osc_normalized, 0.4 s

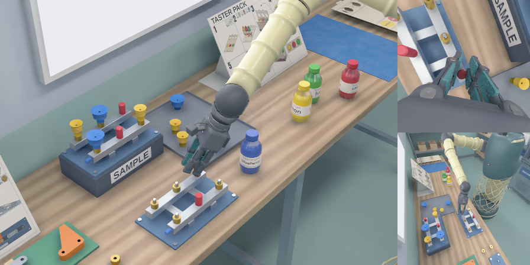R 795 205 887, 37 24 -90, 55 -83 0, 19. Camera 268 1372 1996, 32 -72 -61, -92 -40 0

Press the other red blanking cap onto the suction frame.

[0.006, 0.000, -0.018, 0.005, -0.001, -0.001, 0.39]
